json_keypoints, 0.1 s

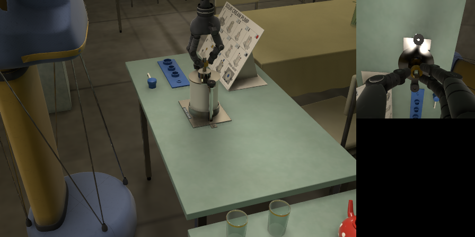R 609 -164 230, 0 0 -100, -99 -14 0, 19, tips 0 -22 176, 15 19 178, -15 19 178. Base. Camera 336 -1520 876, 10 83 -55, 99 -14 -3
{"arm": {"points": [608.8, -164.3, 349.7, 627.9, -161.0, 229.7, 589.6, -166.5, 229.7], "thumb": [0.0, -22.3, 175.7], "index": [15.2, 19.1, 177.5], "middle": [-15.2, 18.8, 177.8]}, "base": [0.0, 0.0, 0.000]}

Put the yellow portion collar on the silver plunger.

{"arm": {"points": [608.5, -165.2, 343.3, 620.4, -162.9, 223.4, 596.5, -166.3, 223.3], "thumb": [0.0, -11.4, 171.8], "index": [15.2, 11.0, 174.4], "middle": [-15.2, 10.0, 174.5]}}
